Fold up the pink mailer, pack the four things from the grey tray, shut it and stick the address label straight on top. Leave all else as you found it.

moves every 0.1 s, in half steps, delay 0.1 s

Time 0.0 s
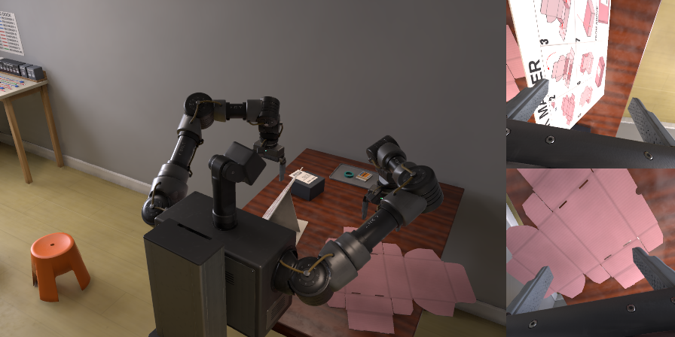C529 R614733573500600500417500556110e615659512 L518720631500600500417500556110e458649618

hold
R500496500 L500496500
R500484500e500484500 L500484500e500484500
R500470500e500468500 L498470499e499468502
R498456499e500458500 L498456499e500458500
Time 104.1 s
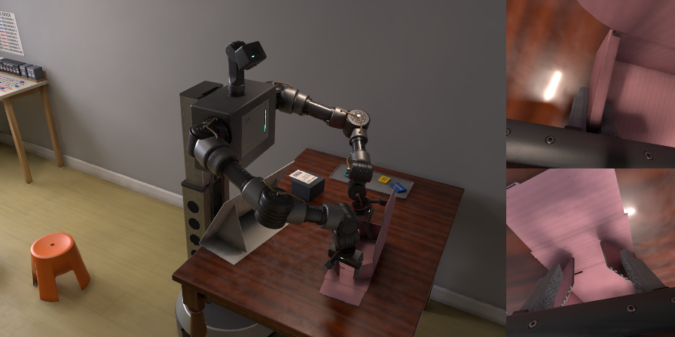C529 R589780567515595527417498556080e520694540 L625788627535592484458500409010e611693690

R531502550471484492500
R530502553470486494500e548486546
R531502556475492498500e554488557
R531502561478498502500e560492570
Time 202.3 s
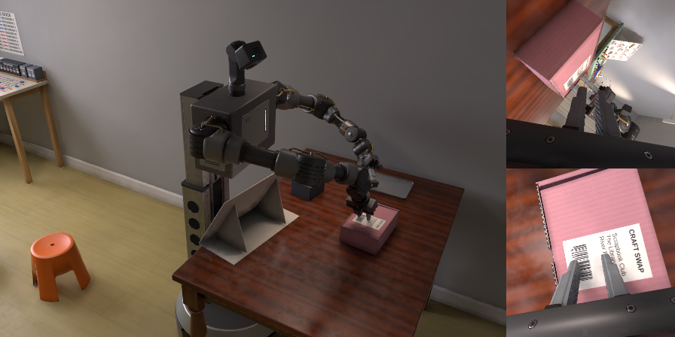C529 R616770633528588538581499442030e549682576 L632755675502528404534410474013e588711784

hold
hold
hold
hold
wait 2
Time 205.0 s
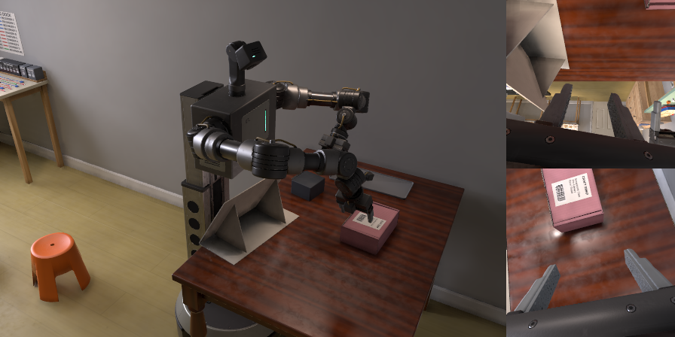C529 R595729580528588538581500442090e516651537 L569718641456577454568495427050e618683731

L405494484536498513500e495448392
L401496483536498513500
L401496483536498513500
L401494483536498513500
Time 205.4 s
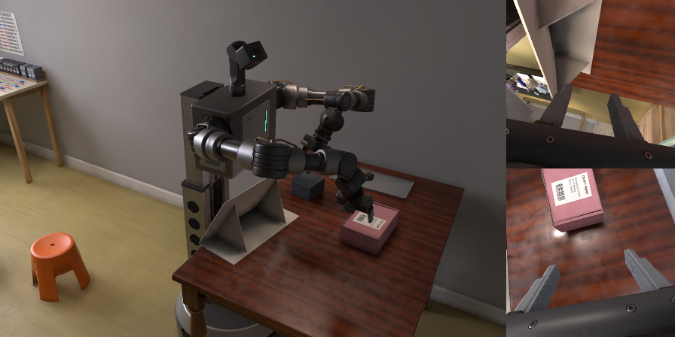C529 R595730580528588538581500442090e516651537 L548717637450583475569520430050e618672707

L401494483536498513500
L401496483536496513500
L408496486533496514500
L443498492520500508500
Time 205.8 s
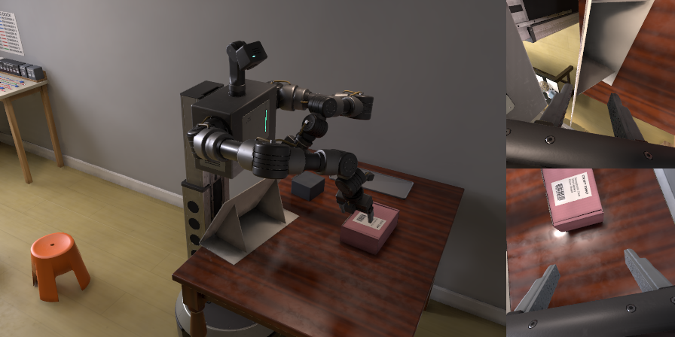C529 R595730580528588538581500442090e516651537 L526716633443582496567544441050e609670683

hold
hold
L503498503
hold
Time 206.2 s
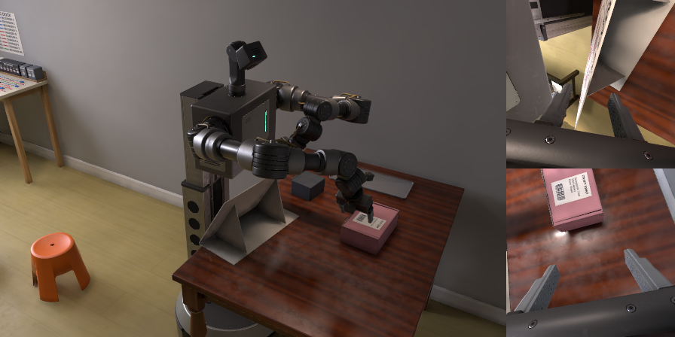C529 R595730580528588538581500441090e516651537 L522716633441581501566549443050e606670675

hold
R497500497 L498500499
L497498501
hold
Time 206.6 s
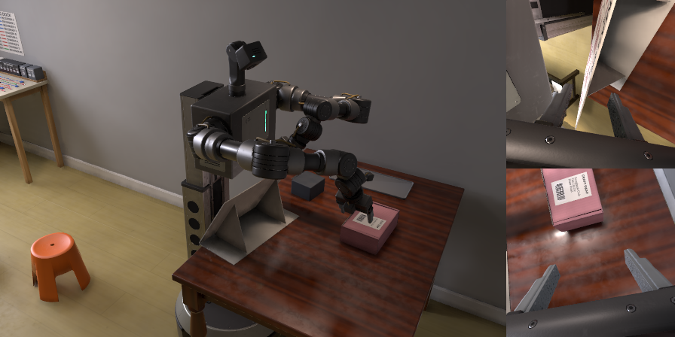C529 R594730580528588538581500441090e516651537 L521715633441581501566549443050e606670676

hold
L500500500
hold
L491514501
L474540500
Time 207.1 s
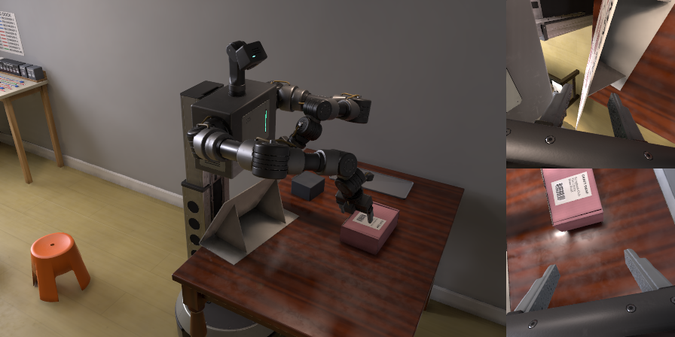C529 R594730580528588538581500441090e516651537 L521715633441581501566549443050e606670675

L465550501
L467544501
L471538501500498500500
L473536502
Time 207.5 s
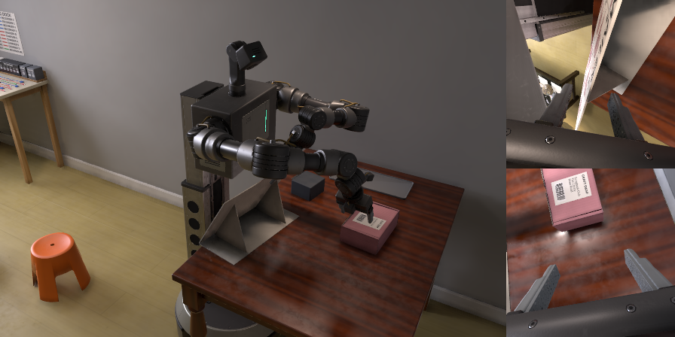C529 R594730580528588538581500441090e516651537 L515724633441581501566549443050e603678671

L473536502
L474536500
L478528500
hold
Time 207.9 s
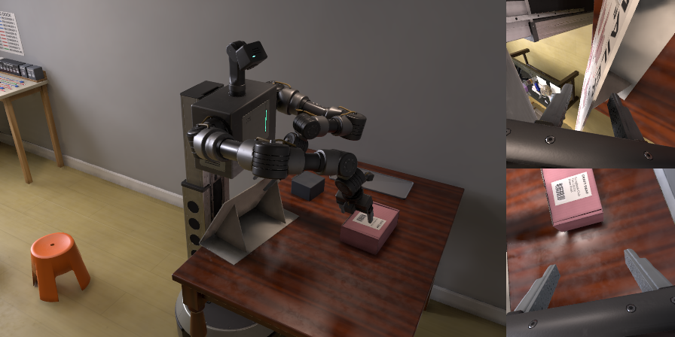C529 R595730580528588538581500441090e516651537 L510731633441581501566549444050e600684668

hold
L502500501
L500500500500500500460
L500500500500500500460
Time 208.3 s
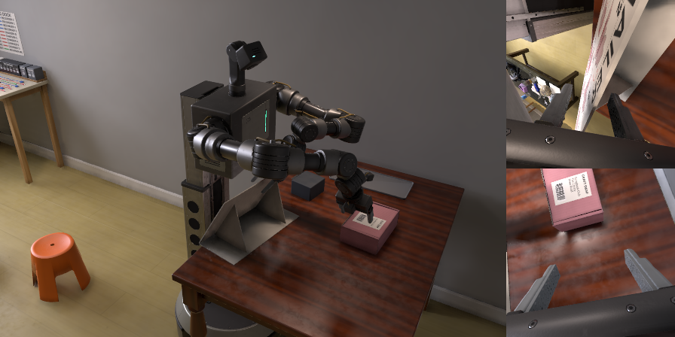C529 R594730580528588538581500442090e516651537 L508734633441581501566549444050e599686667

L500500500500500500460
hold
L499500502500500500465
hold
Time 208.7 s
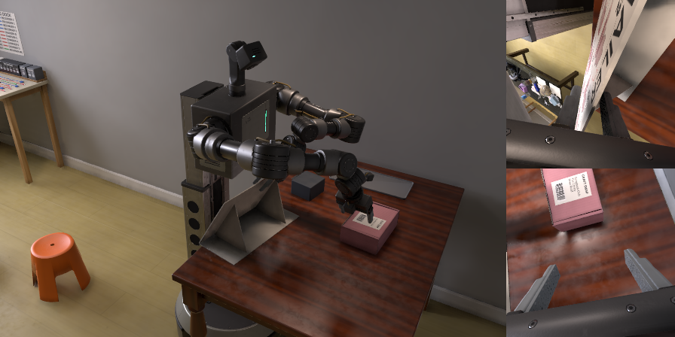C529 R594730580528588538581500441090e516651537 L508734633441581501566549444020e599686667

hold
hold
hold
hold
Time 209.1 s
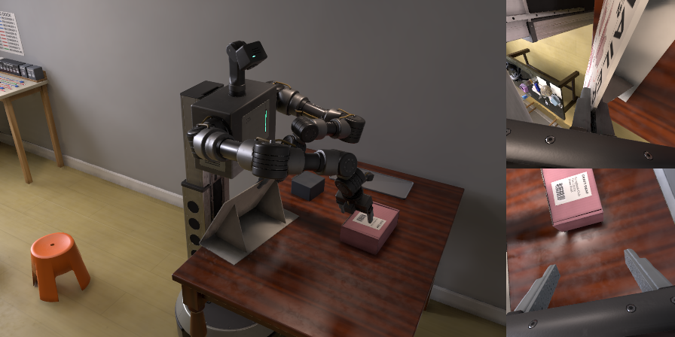C529 R594730580528588538581500441090e516651537 L508734633440580501566550444003e599686667

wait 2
L528496468501488498500
L556494439501478498500
L570494425500472500500
L572496421500470500500
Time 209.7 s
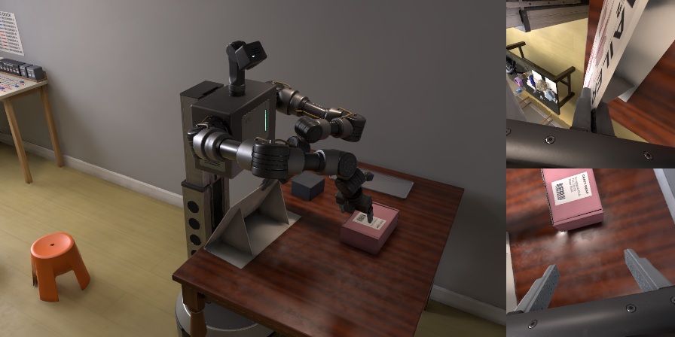C529 R594730580528588538581500441090e516651537 L513733627441581497570550449003e601685669

L569496422500470500500
L564498429500472500500e507486509
L540502456500482500500
L512506486500494500540
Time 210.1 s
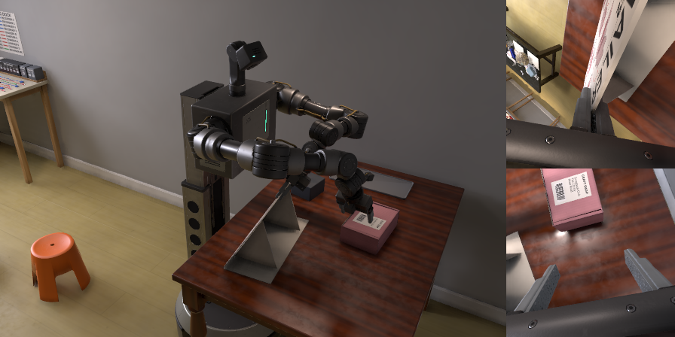C529 R594730580528588538581500441090e516651537 L528733610443581484580549466003e603683671

L500504500500498500540
L497502501500498500537
hold
hold
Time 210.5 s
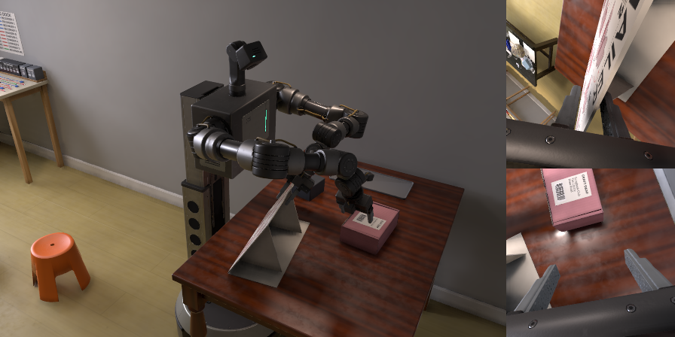C529 R594730580528588538581500441090e516651537 L530734608443580482581550468035e603683672

hold
L504496502
L517476507
L530454510
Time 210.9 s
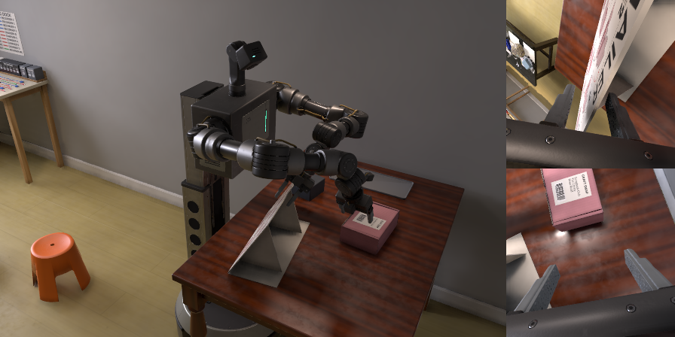C529 R594730580528588538581500441090e516651537 L531733608443580482581550468043e603683672

L538444513
L540442514500502500540
L544438514500502500540e517436531
L548430515500500500540e518422540
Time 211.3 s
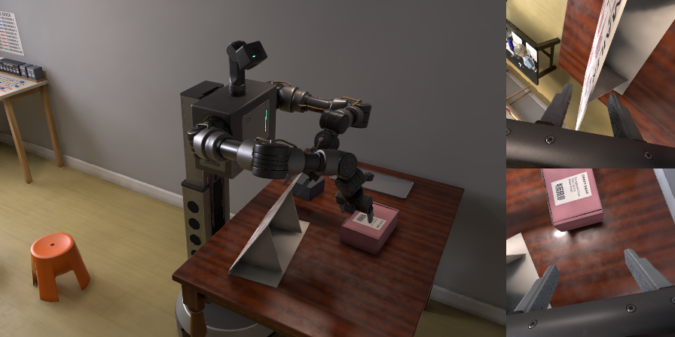C529 R595730580528588538581500442090e516651537 L539721611443580482580550467056e606675677

L551426519500500500527e514430540
L547430517500500500500
L528458510
L510488502
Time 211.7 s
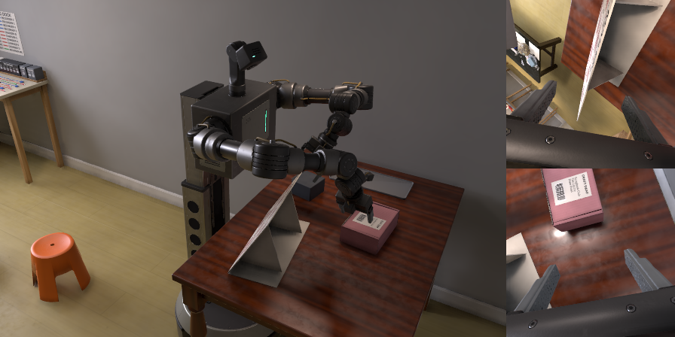C529 R594730580528588538581500441090e516652537 L549706614444580482581549468090e610660685

hold
L498500499
hold
hold
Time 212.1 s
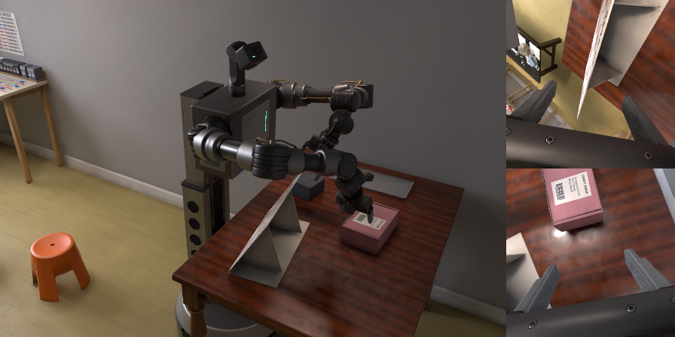C529 R594730580528588538581500441090e516652537 L550706614443580482581550468090e610659686

hold
hold
hold
hold
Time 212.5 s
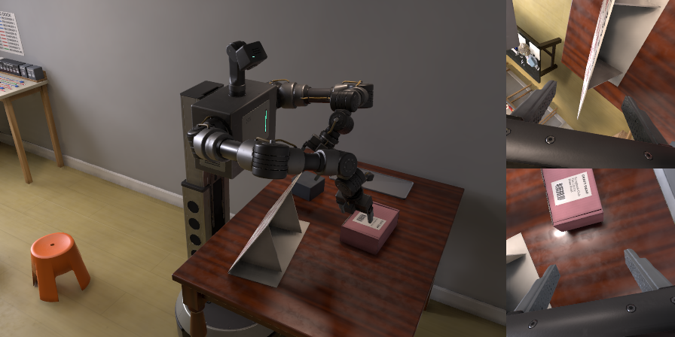C529 R594730580528588538581500441090e516652537 L550706615443580482581549468090e610659686

L500500500
hold
hold
hold
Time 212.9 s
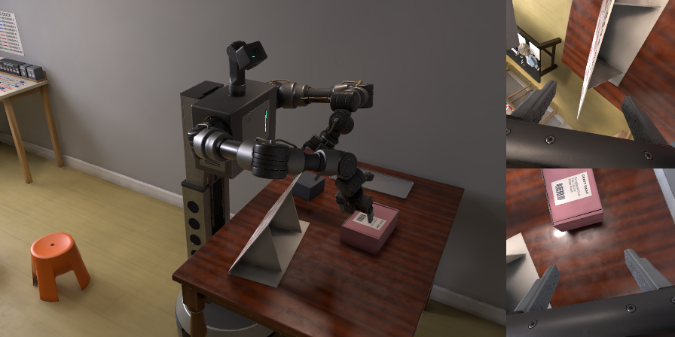C529 R594730580528588538581500441090e516652537 L550706615443580482581549468090e610659686

done
